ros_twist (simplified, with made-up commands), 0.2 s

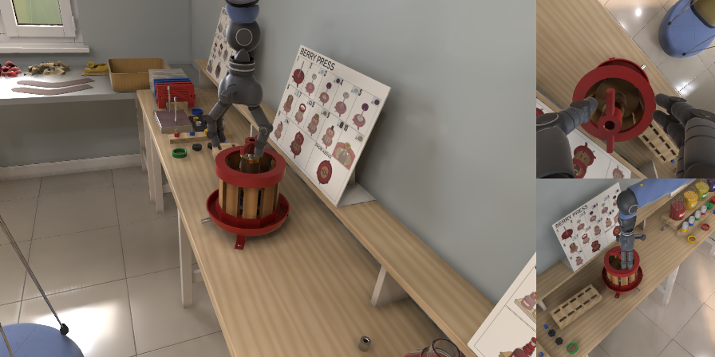R 730 -252 1037, 0 0 -100, -55 83 0, 93, tips 0 -59 177, 15 57 178, -15 57 178. Base. Camera 306 -1027 1452, 48 72 -50, 85 -52 8

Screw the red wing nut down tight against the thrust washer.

twist: {linear: {x: -0.089, y: 0.055, z: 0.002}, angular: {x: 0.00, y: 0.00, z: 0.00}}
gripper: {position: 0.094}
thumb: {thumb_x: 0.000, thumb_y: 0.000, thumb_z: 0.000}
index: {index_x: 0.000, index_y: 0.000, index_z: 0.000}
middle: {middle_x: 0.000, middle_y: 0.000, middle_z: 0.000}
cmd_vel: {linear: {x: 0.000, y: 0.000}, angular: {z: 0.00}}
